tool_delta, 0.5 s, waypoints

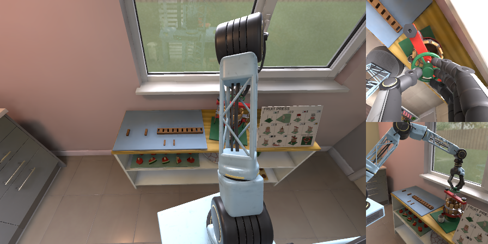R 368 579 813, 0 100 0, 67 0 74, 27, tips 0 -24 176, 30 18 177, 0 26 179, -30 18 177. Camera 918, 0 72 69, 100 0 0

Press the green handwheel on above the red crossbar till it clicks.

R500500489500500500520t500488499i500514501m500510499r500513500
